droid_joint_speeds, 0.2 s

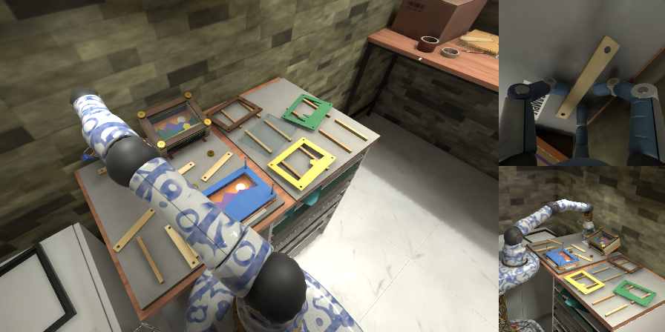R joints -18 65 -28 41 26 72 -1, 715 98 26, 9 0 -100, 100 1 9, 38, tips 0 -27 133, 23 13 133, -23 13 132. Torso joints 544. Base. Camera 0 103 664, 50 -40 -77, -63 -78 0

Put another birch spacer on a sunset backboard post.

[0.01, 0.03, 0.00, 0.00, 0.01, -0.02, 0.04, 0.73, 0.000, 0.000, 0.000, 0.000, 0.000, 0.000, 0.000, 0.000, 0.000, 0.000, 0.000, 0.000, 0.00]
